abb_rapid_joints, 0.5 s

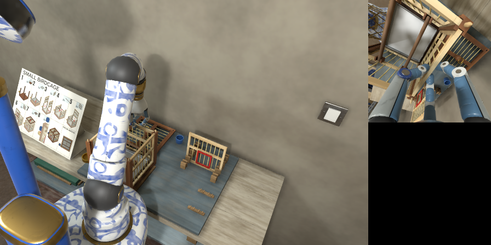R joints -14 29 10 100 -5 52 27, 494 176 217, -1 1 -100, 100 -1 -1, 14, tips 0 -8 147, 15 10 148, -15 10 147. Torso joints 585. Base. Camera -366 -392 1107, 71 29 -64, 44 -89 9
MoveAbsJ [-13.9,29.2,10.2,100.0,-5.4,51.5,26.9], vmax, fine, tool0;
g_MoveTo 14.1;
Set_thumb [0.0,-8.2,147.2];
Set_index [15.0,10.4,148.0];
Set_middle [-15.5,10.3,147.3];
Set_torso [585.0];
Set_base [0.0,0.0,0.0];

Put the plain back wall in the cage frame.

MoveAbsJ [-13.9,29.3,10.1,100.2,-5.5,51.0,27.0], vmax, fine, tool0;
g_MoveTo 18.4;
Set_thumb [0.0,-10.7,147.6];
Set_index [17.6,11.7,148.2];
Set_middle [-18.0,11.5,147.6];
